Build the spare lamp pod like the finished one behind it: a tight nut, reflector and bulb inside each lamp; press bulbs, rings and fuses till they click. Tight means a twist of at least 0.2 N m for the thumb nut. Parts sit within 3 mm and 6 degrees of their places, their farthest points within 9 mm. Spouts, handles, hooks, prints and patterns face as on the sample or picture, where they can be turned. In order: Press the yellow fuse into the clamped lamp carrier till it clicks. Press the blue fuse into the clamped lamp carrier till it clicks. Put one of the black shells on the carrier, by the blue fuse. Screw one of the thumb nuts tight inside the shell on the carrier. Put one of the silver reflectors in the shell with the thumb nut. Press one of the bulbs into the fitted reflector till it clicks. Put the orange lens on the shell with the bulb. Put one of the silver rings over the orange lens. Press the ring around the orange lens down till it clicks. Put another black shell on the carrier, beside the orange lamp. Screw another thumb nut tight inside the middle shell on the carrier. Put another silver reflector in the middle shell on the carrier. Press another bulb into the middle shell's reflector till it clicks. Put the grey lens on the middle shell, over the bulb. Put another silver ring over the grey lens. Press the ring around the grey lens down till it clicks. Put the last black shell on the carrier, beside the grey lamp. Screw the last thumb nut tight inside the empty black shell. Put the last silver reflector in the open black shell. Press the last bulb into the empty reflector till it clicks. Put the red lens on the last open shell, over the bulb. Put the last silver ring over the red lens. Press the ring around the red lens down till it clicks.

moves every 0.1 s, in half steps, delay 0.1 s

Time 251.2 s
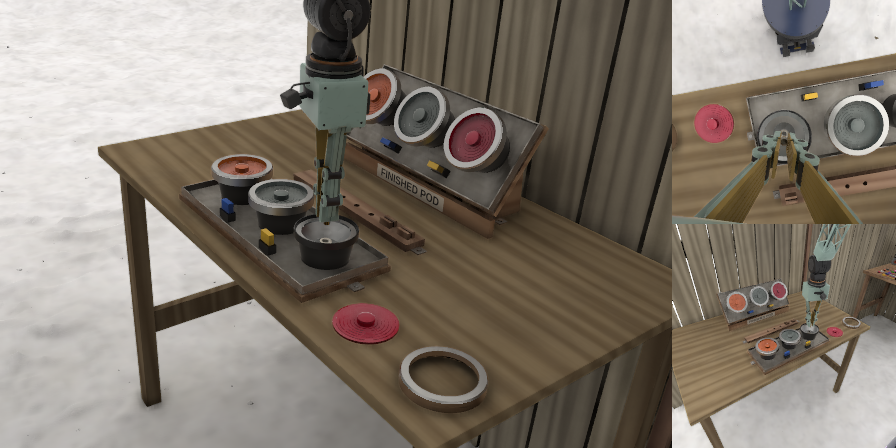C528 R500643535500600500470500595011e443460515

R498530499
R500520500
R500518500
R500516500
R500516500
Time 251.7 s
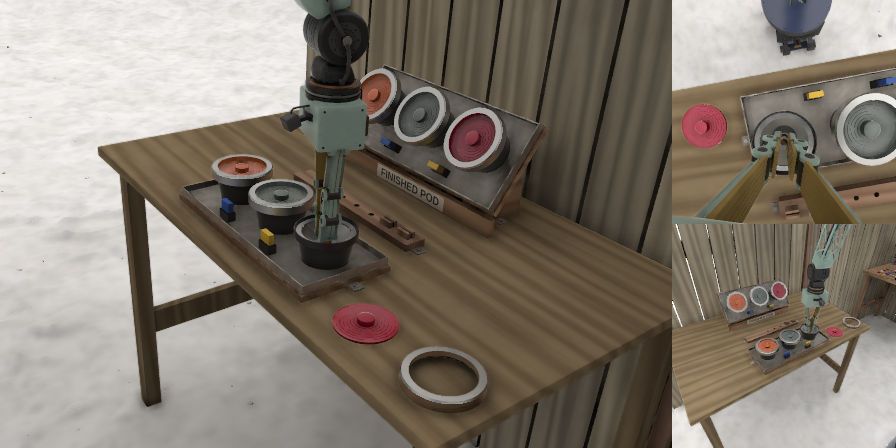C528 R501651535500600500470500595011e445464516

R500518500
R500524500
R500526500
hold
hold
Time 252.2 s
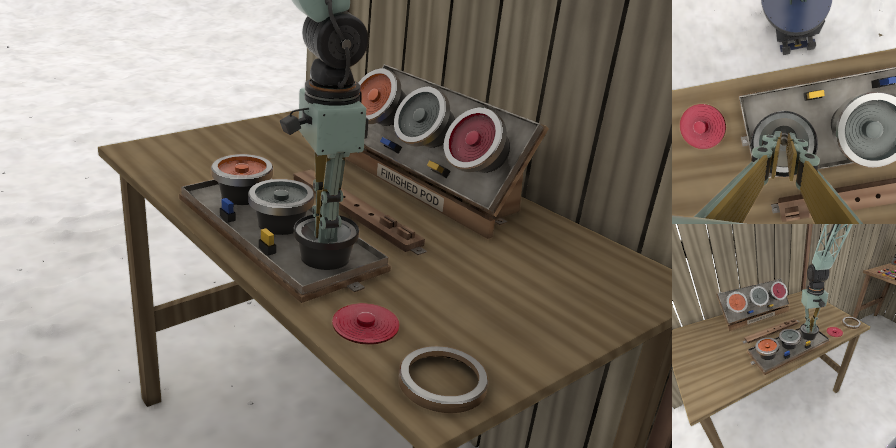C528 R501651535500600500470500595011e446464516

R500508500
R500494500
R500492500
hold
R500498500
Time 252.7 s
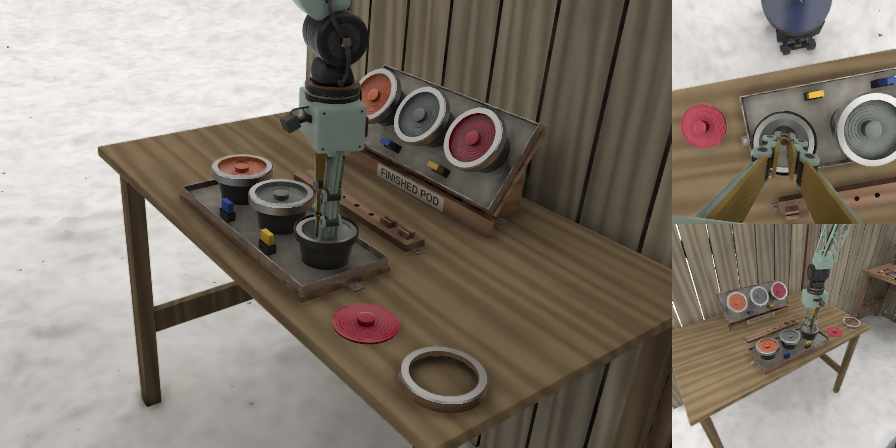C528 R501650535500600500470500595011e445463516

hold
hold
hold
R500504500
R500506500500500500510
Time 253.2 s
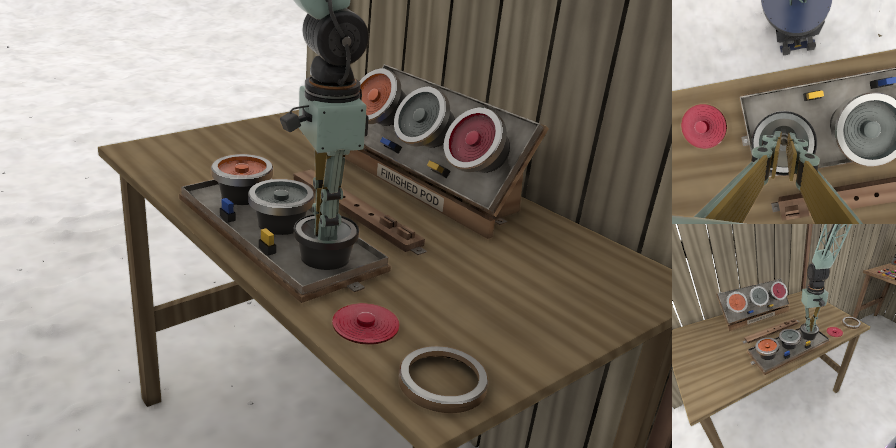C528 R500650535500600500470500595011e445463516

R500506500500500500509
hold
hold
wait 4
R500502500
hold
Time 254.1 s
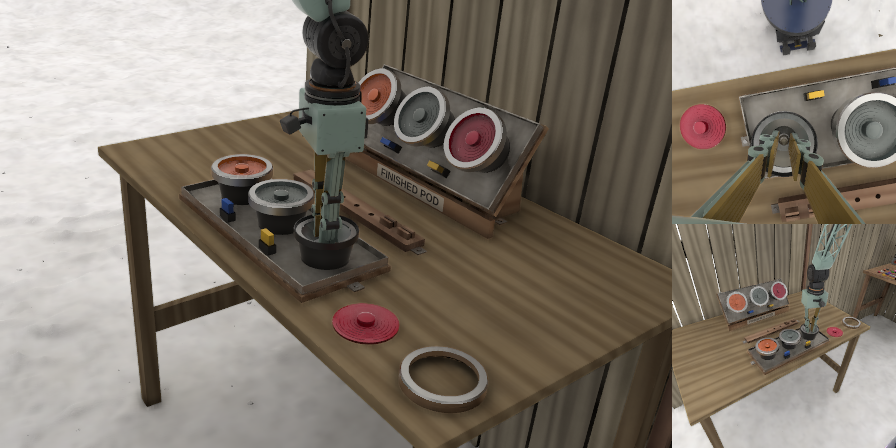C528 R500651535500600500470500595020e445464516

hold
hold
R500474500
R503452495500500500523
R512446465
R526462434500498500500
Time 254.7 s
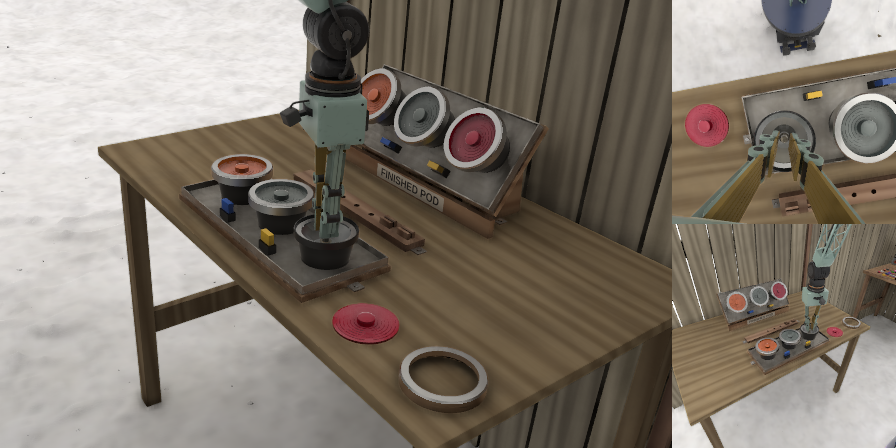C528 R501644533501600500469500595021e443458513

R535478411502498501500
R537492405502498501500
R535504404499498502500
R535512404497498501500
R535518407498498499500
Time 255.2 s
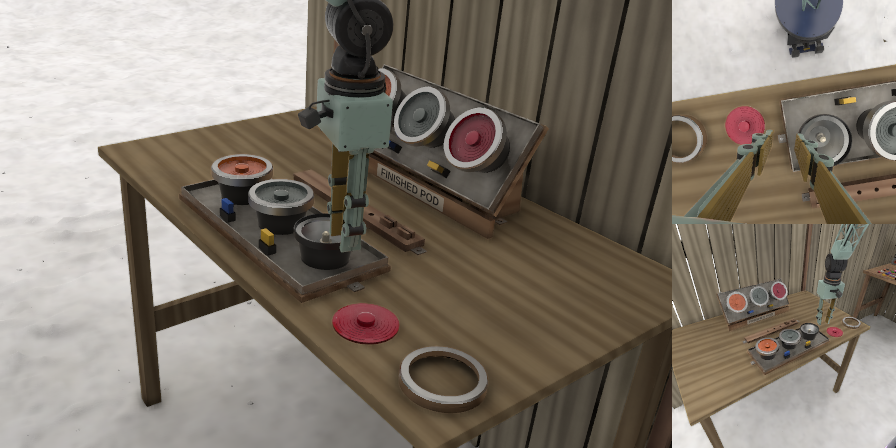C528 R510641509499600501467499595043e448458494

R533530410498496499500
R526544429
R520552451
R508548475
R502536492
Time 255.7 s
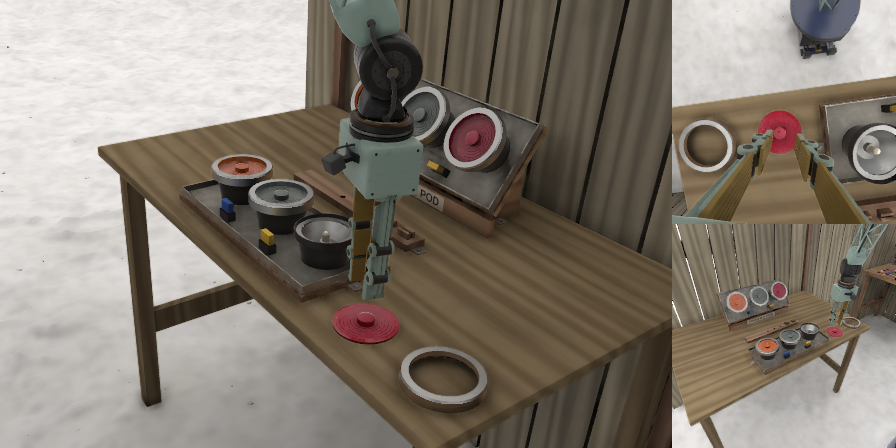C528 R518651490499600501466498594043e455469483

R499518502
R501506503
hold
hold
R500518500
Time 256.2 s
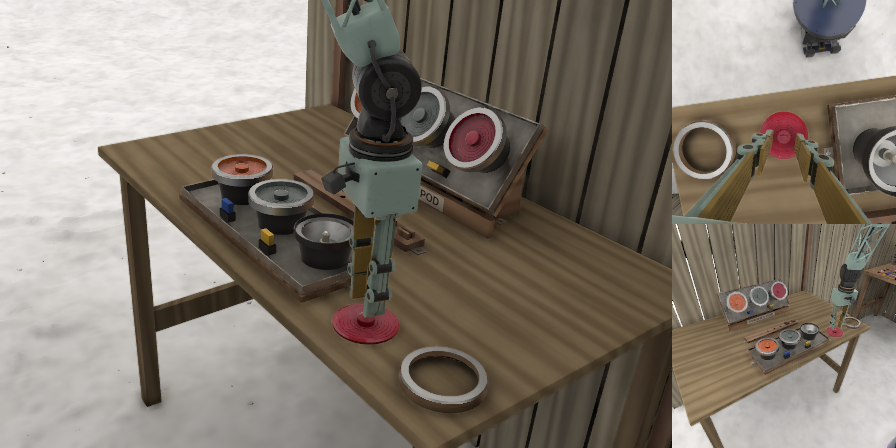C528 R518655489500600500466500594043e456470484

R500534500
R500538500
R500526500
R500514500
R500504500
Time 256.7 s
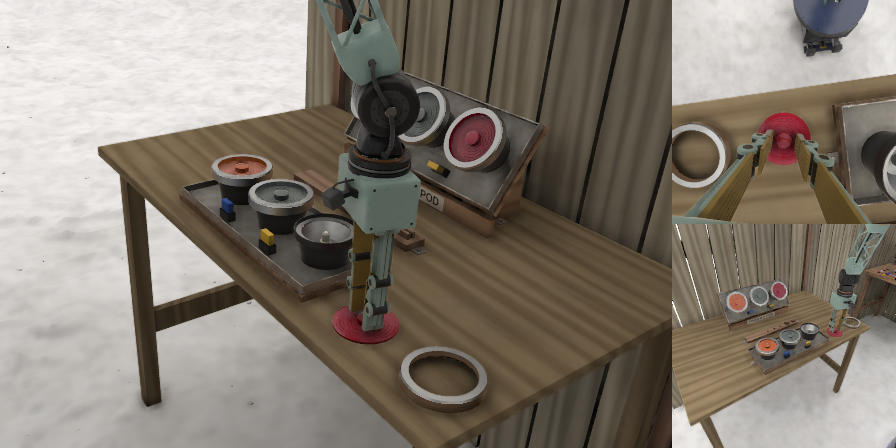C528 R518662489500600500466500594043e459476484

hold
R500498500500500500460
R500500500500500500460
R500500500500500500460
R500500500500500500463
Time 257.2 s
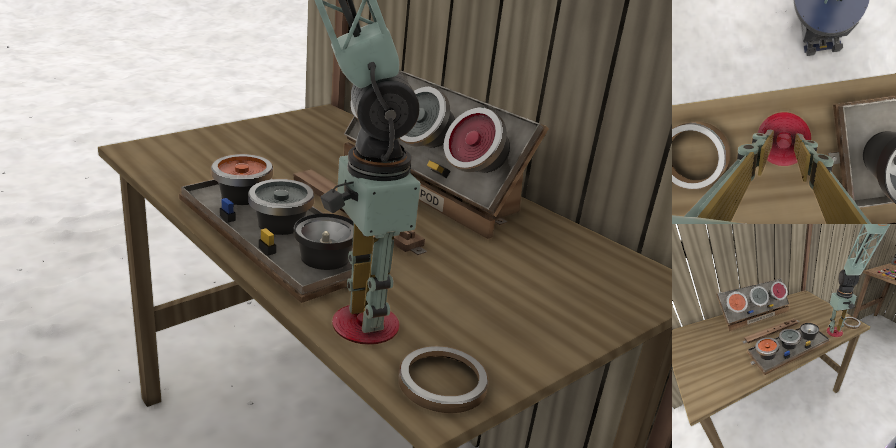C528 R518662489500600500466500594030e459476484

hold
hold
hold
hold
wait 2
R499474502
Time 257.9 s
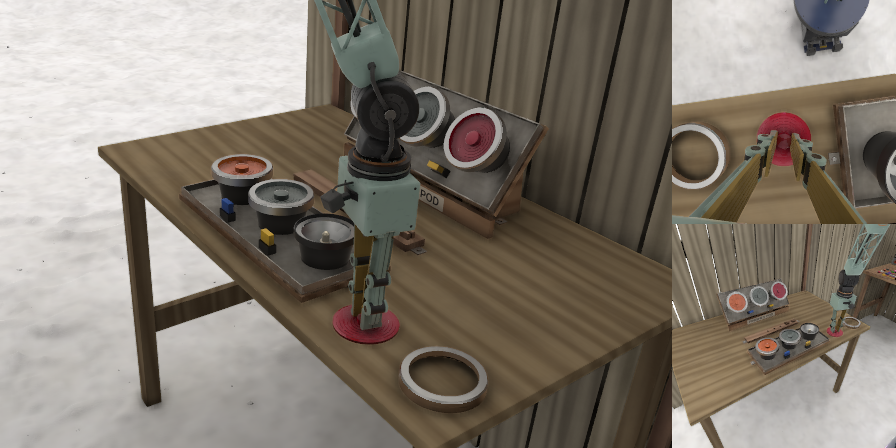C528 R518662489500600500466500594027e459476484

R497446505
R491424523
R486422543
R476430563
R471442578
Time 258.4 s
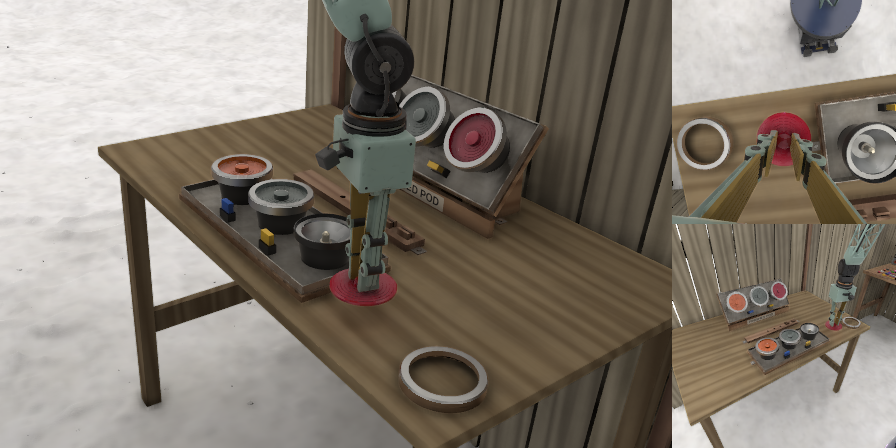C528 R514644498501600500466500594027e450461489

R468460591
R465470596
R464478598502498501500
R463484595
R468492588
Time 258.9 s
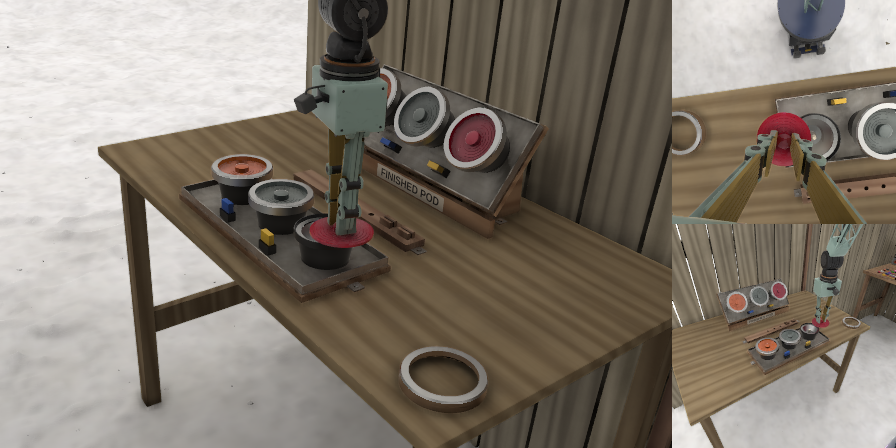C528 R505636524501600499465501594027e441453507

R473502575
R484518546
R493526519
R500518504
R500506500
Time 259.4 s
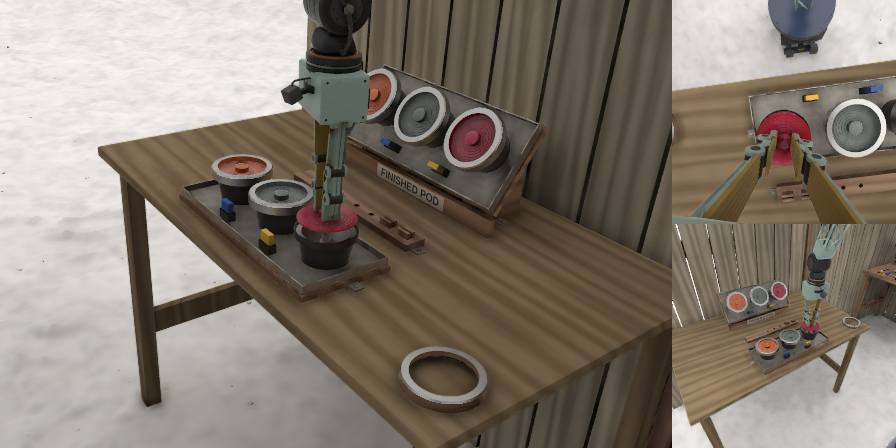C528 R501639535500600500465500594027e440456514

hold
hold
R501514498
R501528498
R500530500
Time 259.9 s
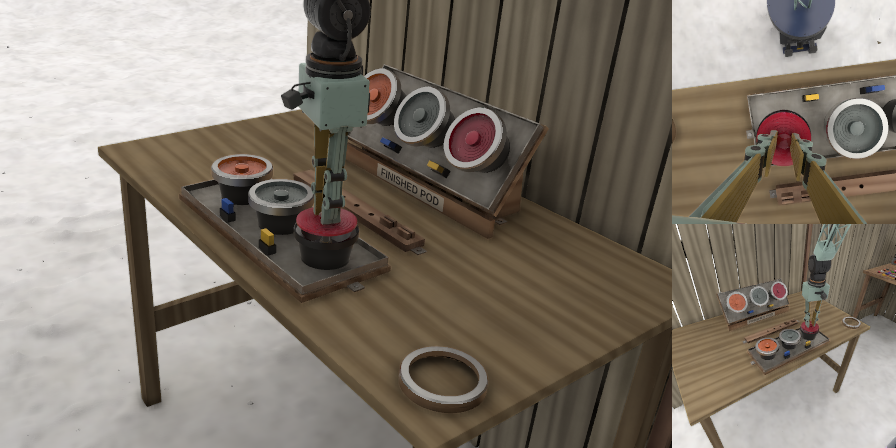C528 R501643535500600500465500594027e442458514

R498518499
R498506499
hold
hold
R500500500500500500511
hold
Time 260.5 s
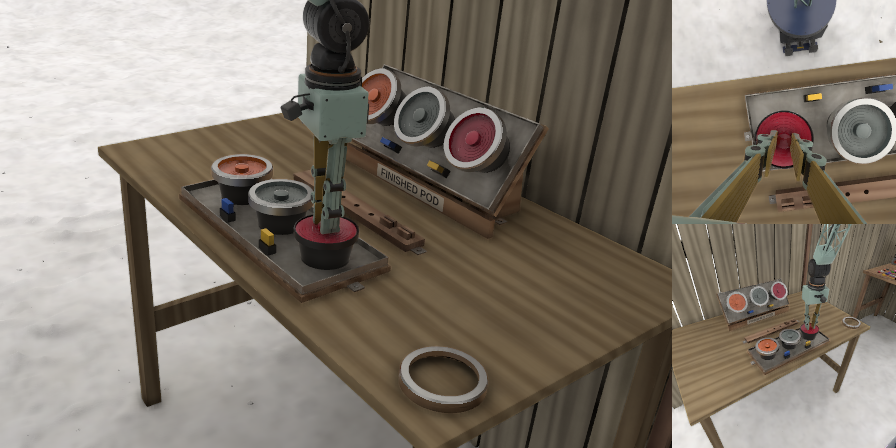C528 R501645535500600500465500594027e443459515

hold
hold
hold
hold
R502476497
R507452488500500500540
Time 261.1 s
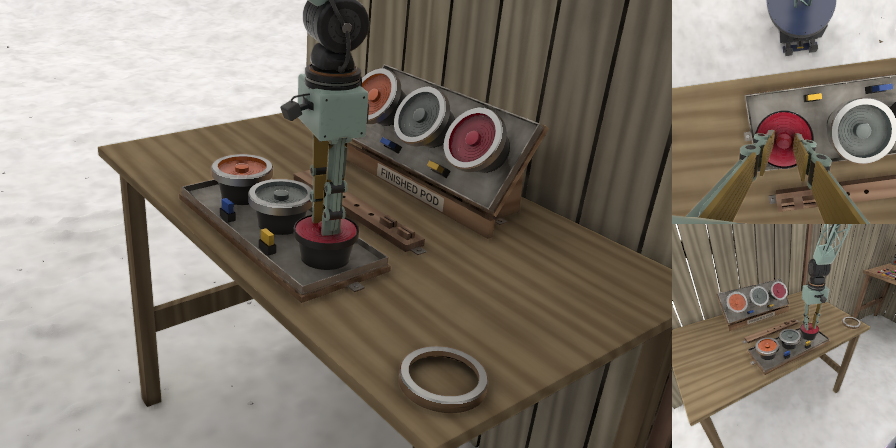C528 R500645535500600500465500594038e442458514

R521442461500500500540
R536452433499500502540
R546470416499500502540
R548482410500500500540
R552492407500500500540
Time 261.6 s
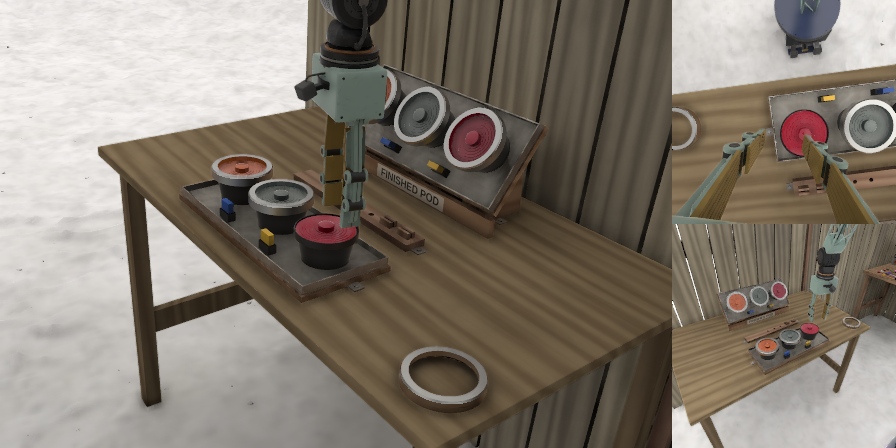C528 R509632519500600500465500594087e442452500

R551498405500502500540
R551500405498502499534
R550500406
R550500406
R552502407
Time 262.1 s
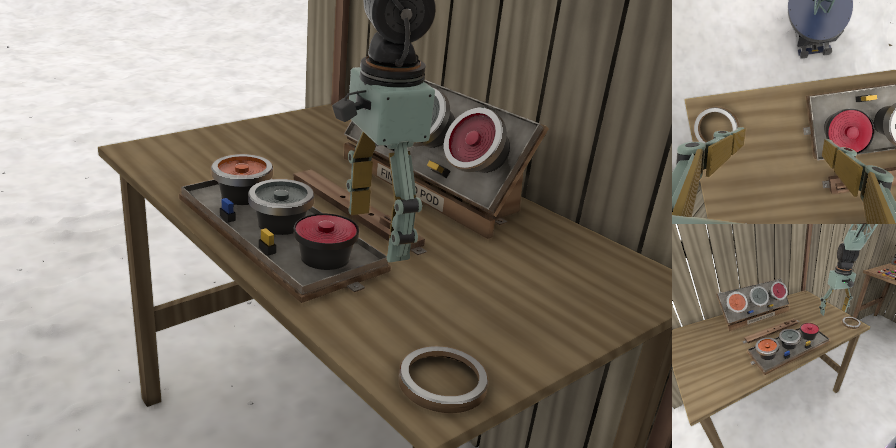C528 R523631493499600501465499594142e448457483

R552504407
R550506406
R549518408
R548530412
R542552423
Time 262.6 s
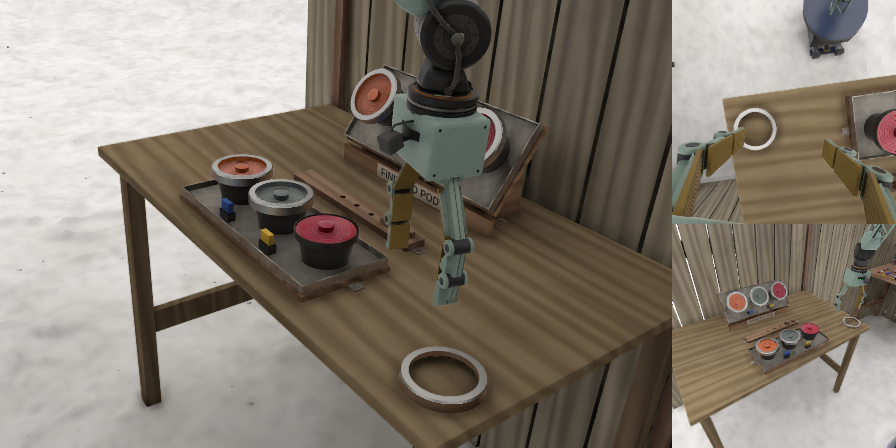C528 R537634468499600501466499594142e455468467

R535570435
R523578458
R512576477
R504560493
R502542501
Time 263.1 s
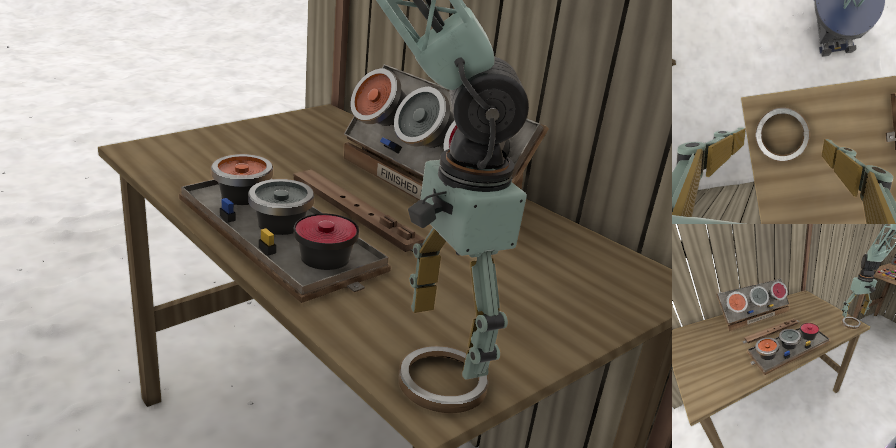C528 R544652455499600501466499594142e463484460

R501520503
R501506503
hold
hold
R498520499
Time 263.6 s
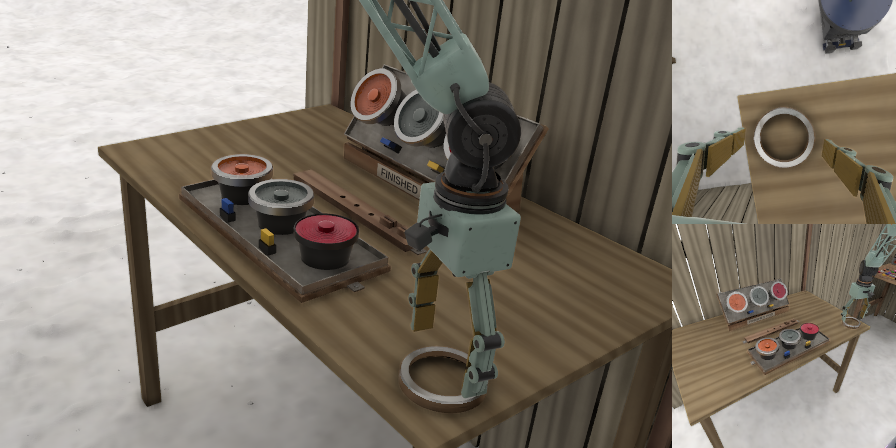C528 R544656455500600500466500594142e464485460

R498540499
R500544500
R502532501
R502514501
R500506500
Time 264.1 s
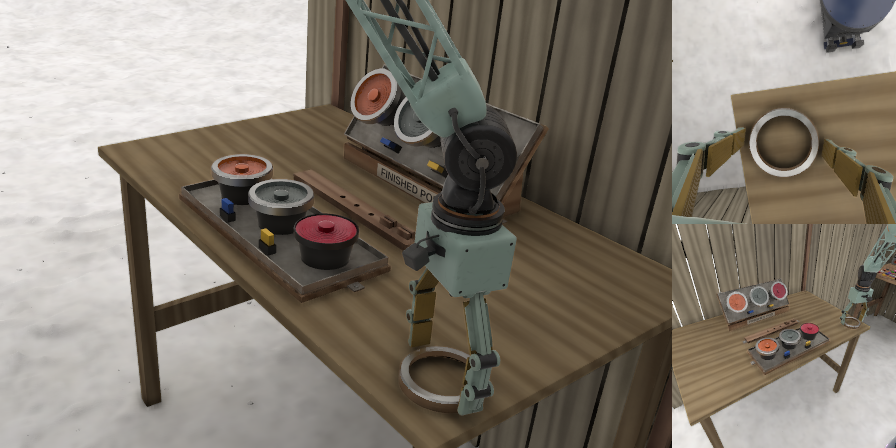C528 R544665455500600500466500594142e466492460

hold
R500500500500500500460
R500502500500500500460
R499500502500500500460
R500500500500500500460
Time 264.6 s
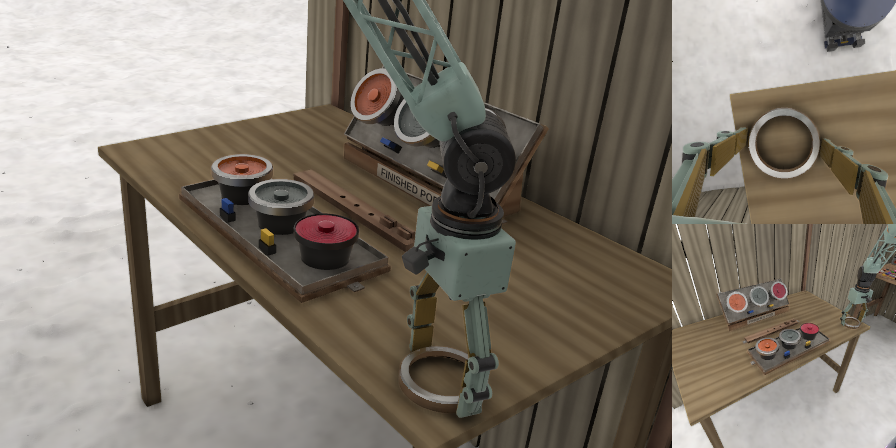C528 R544665455500600500466500594126e466492460

R500500500500500500490
R500500500500500500490
R500500500500500500490
hold
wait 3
R499472502
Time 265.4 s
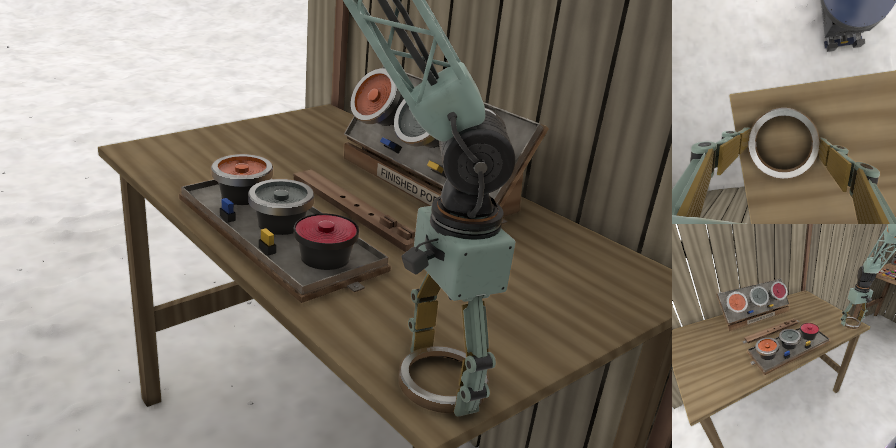C528 R544665455500600500466500594125e466492460

R496444507
R483422527
R472424551
R462434570
R455448585
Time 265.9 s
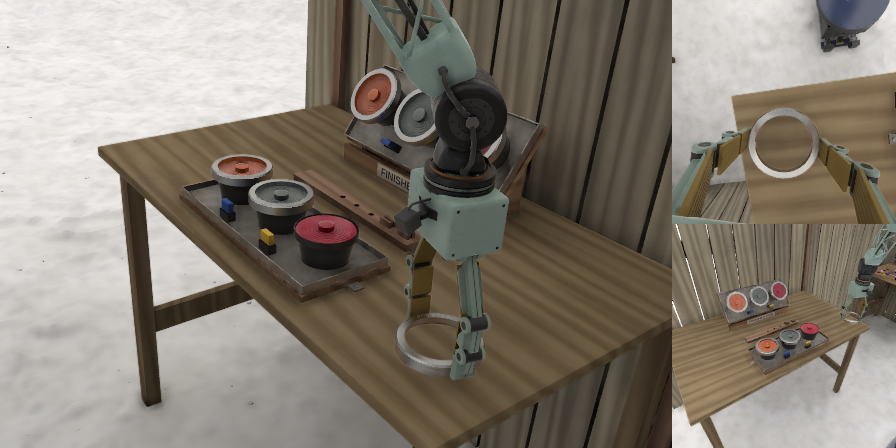C528 R540649463502600500466501594125e459474467

R450466594
R448476597
R448482597
R448484597
R445484598
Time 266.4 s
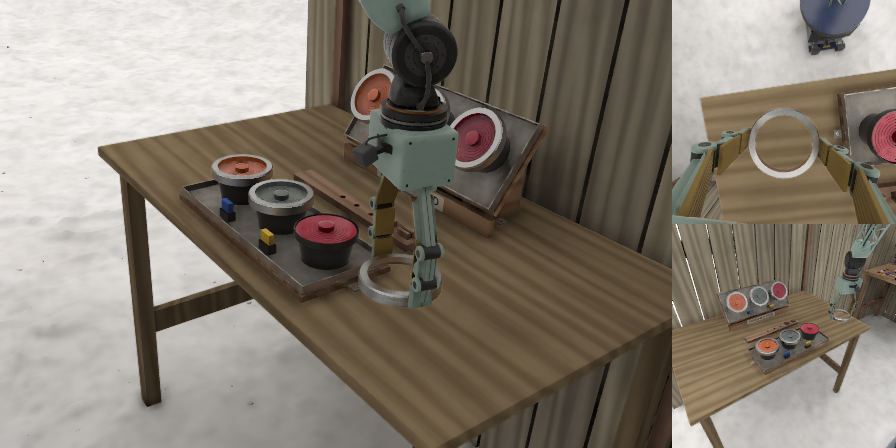C528 R526641488501600499466501594125e451462484

R447486599
R448486597
R448488597
R447488599
R448490597
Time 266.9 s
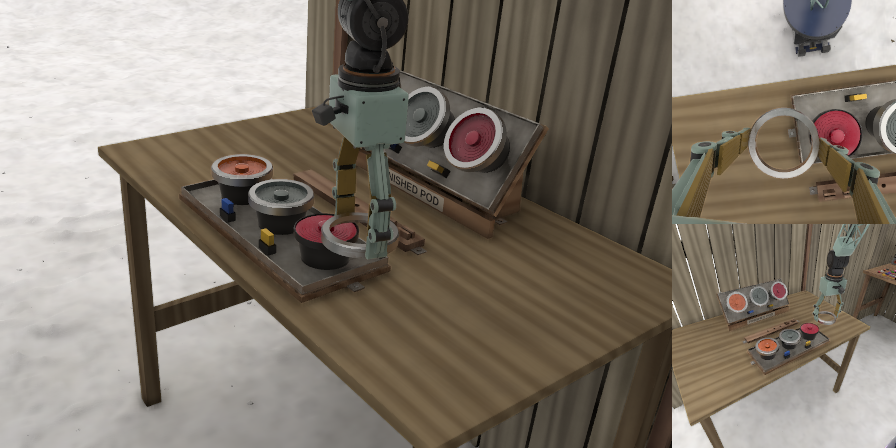C528 R511637515501600499466501594125e443455502

R450500589
R459508576
R475520548
R489526522
R499520506
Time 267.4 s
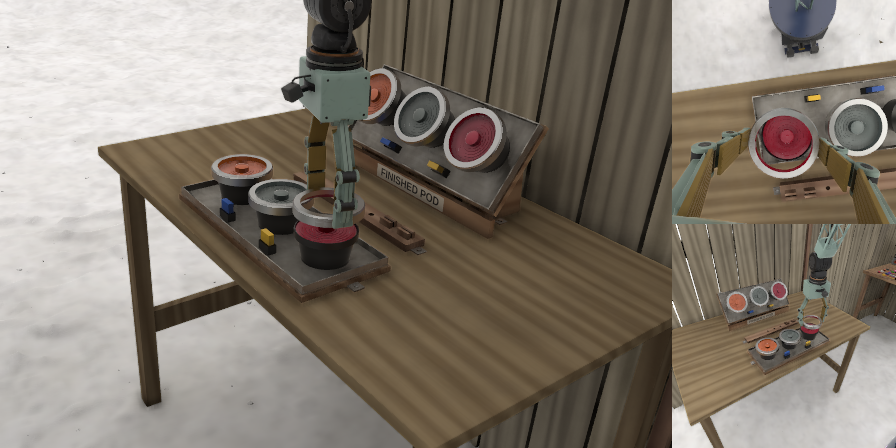C528 R501639534501600499466501594125e440455514

hold
hold
R500516500
R498532499
R501534498
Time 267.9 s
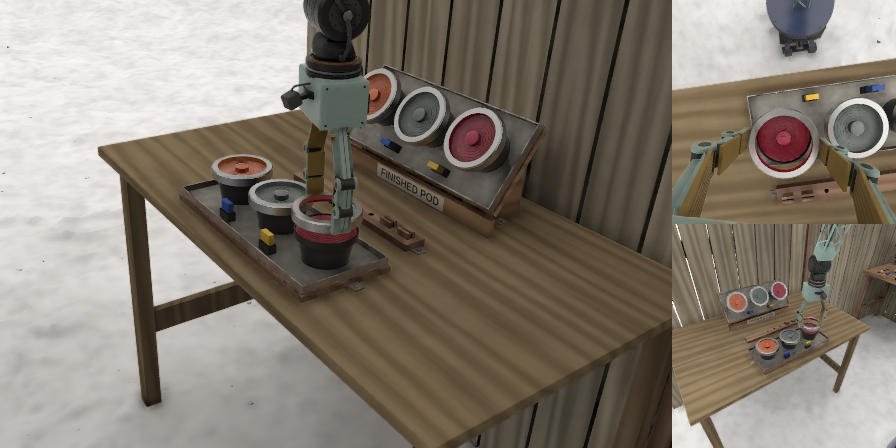C528 R500643535500600500466500594125e442459515

R500522500
R500516500
R500514500
R500508500
R500502500
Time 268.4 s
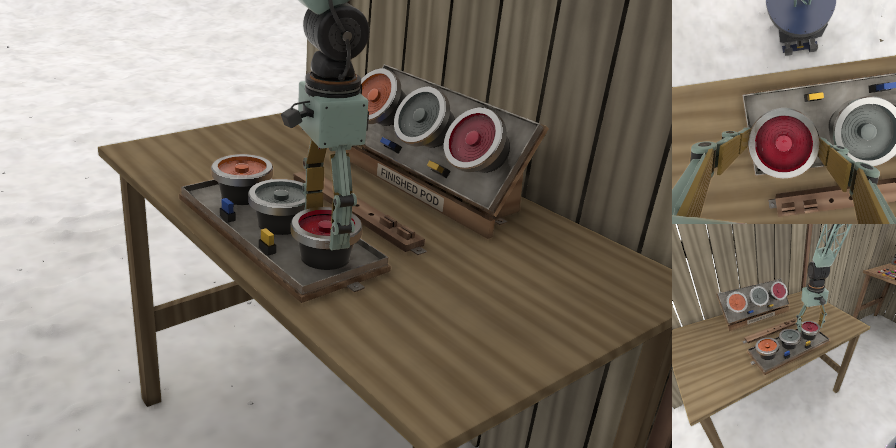C528 R501648535500600500466500594125e444462515

hold
hold
R500502500500500500510
hold
hold
hold
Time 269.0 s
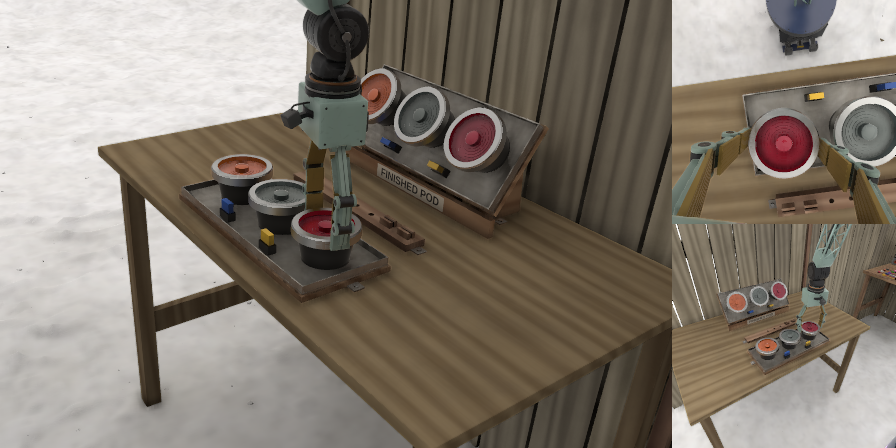C528 R501649535500600500466500594135e444462515

hold
hold
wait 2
R500474500
R500454500500500500461
R500464500
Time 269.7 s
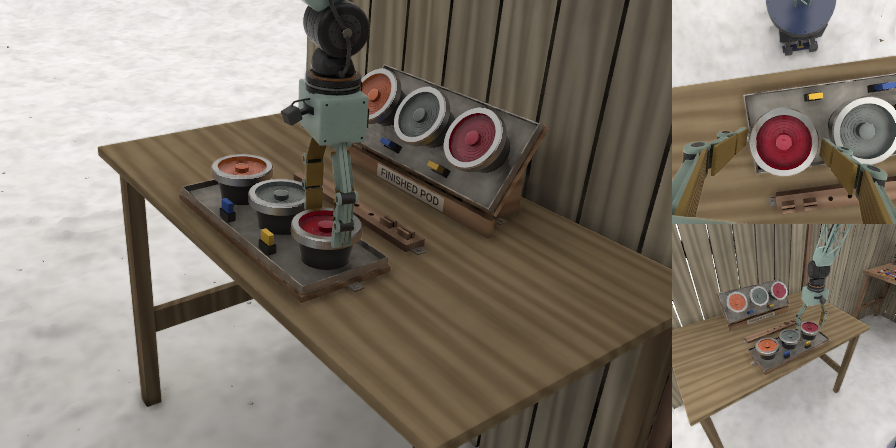C528 R501643535500600500466500594135e442458514

R502492501
hold
hold
hold
R500502500500500500505
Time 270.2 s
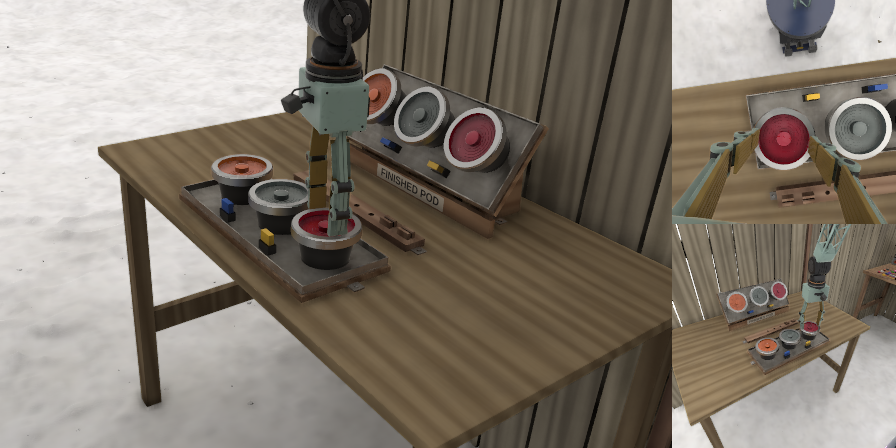C528 R501642535500600500466500594096e442457514

R500502500
R500506500
R500514500
R500520500
R500524500
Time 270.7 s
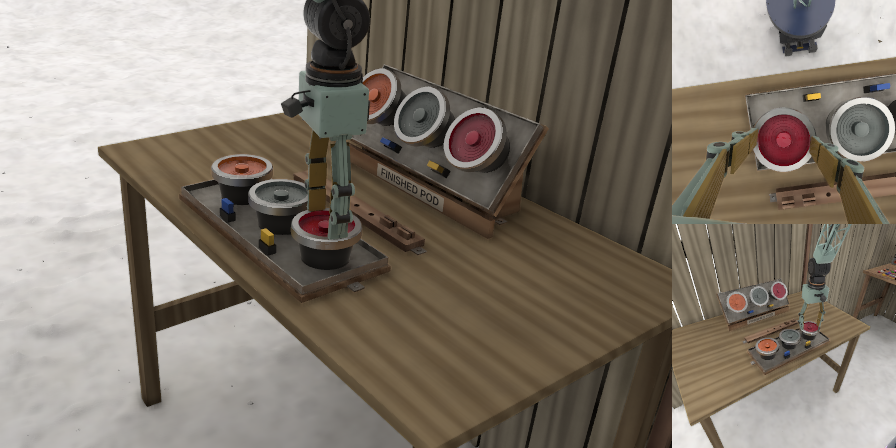C528 R501644535500600500466500594101e442459515

R500534500500500500497
hold
hold
R500534500500500500490
R500534500500500500490
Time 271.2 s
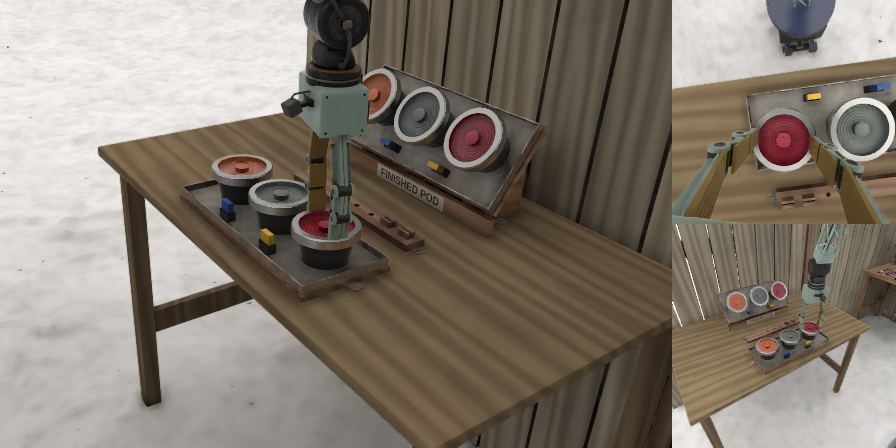C528 R501644535500600500465500594097e443459515

hold
R499536497500500500508
hold
hold
hold
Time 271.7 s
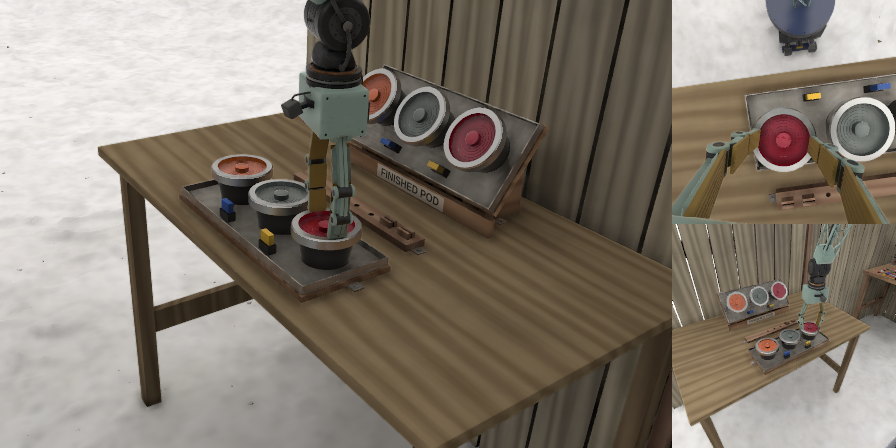C528 R501644535500600501465499594100e443459514

R498510499498500499504
R498492499
R498484499
hold
hold
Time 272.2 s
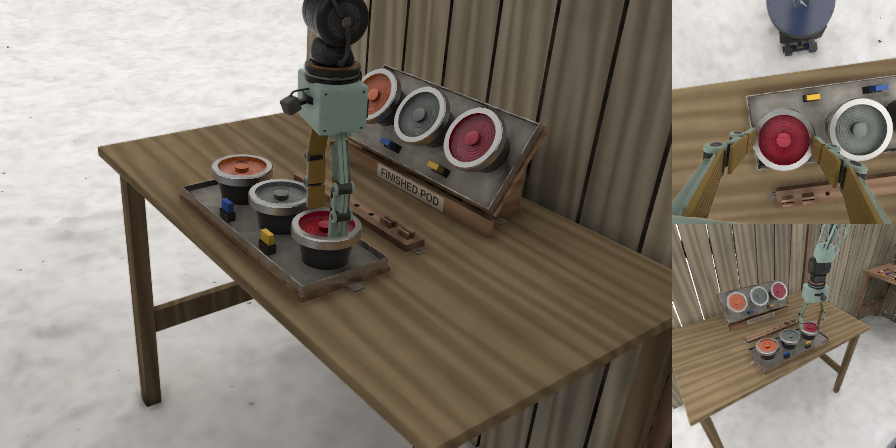C528 R500643535500600500465500594107e442458514

R502476501
R500450500
R497428498
R495418497
R489410495
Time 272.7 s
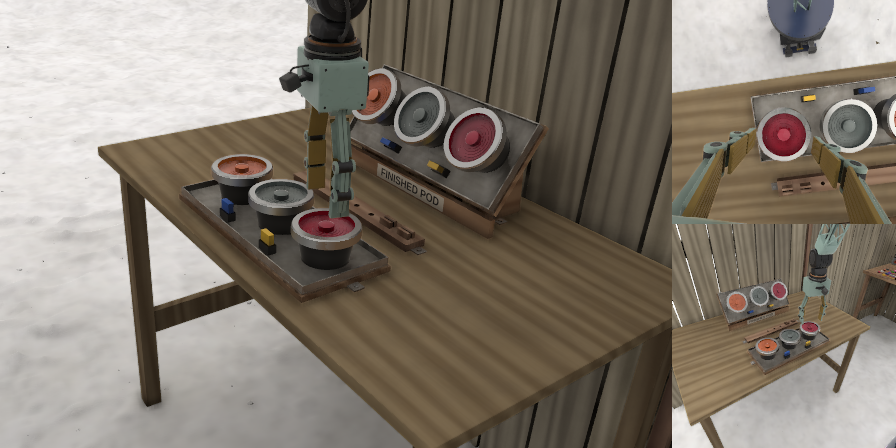C528 R500628534501600500465500594107e435447512

R478410494
R461434488
R448460482
R448482482
R457496486
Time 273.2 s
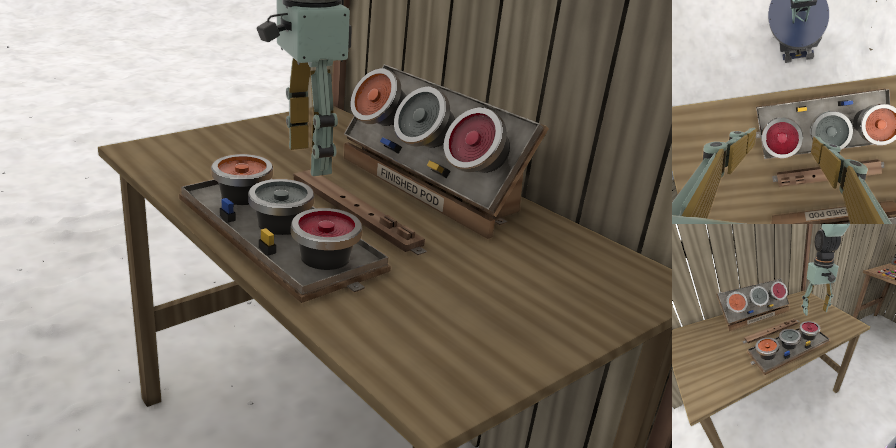C528 R489612531502600500465500594106e422433508

R476502493
hold
hold
hold
hold
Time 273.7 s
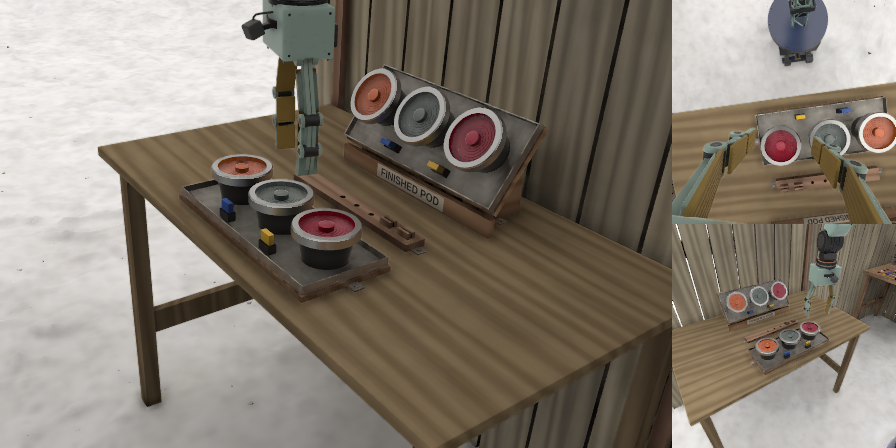C528 R487613530501600500465500594106e421432507

hold
hold
hold
hold
hold
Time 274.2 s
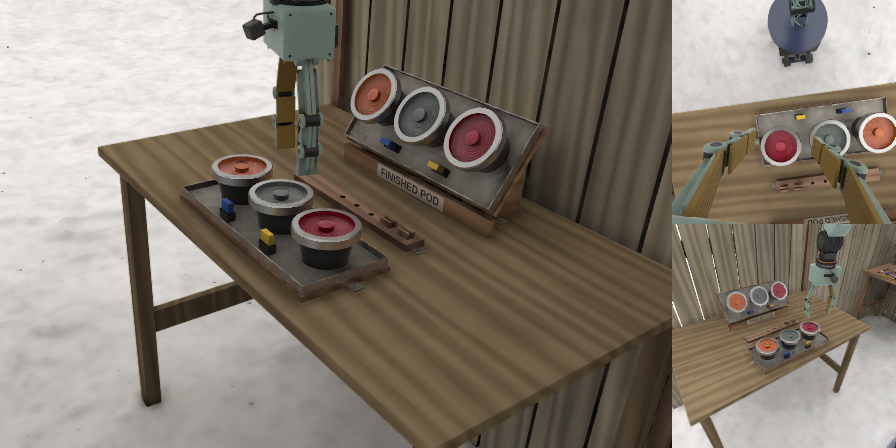C528 R487613530500600500465500594106e421432508

hold
hold
hold
hold
hold
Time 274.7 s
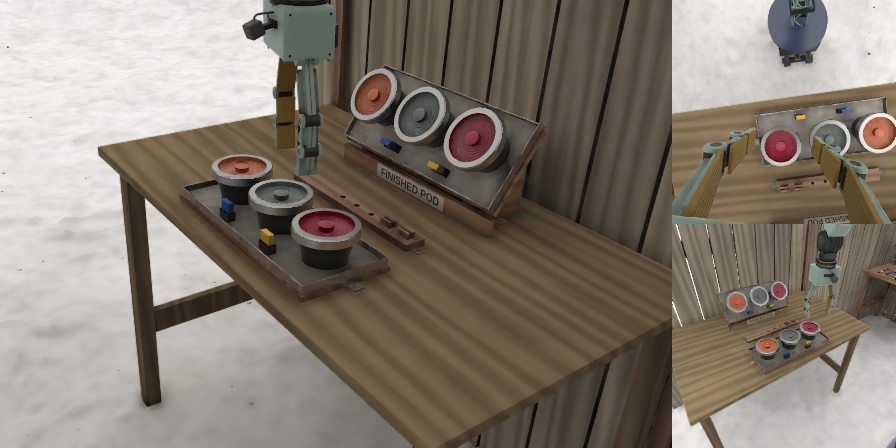C528 R487613530500600500465500594106e421432508

done
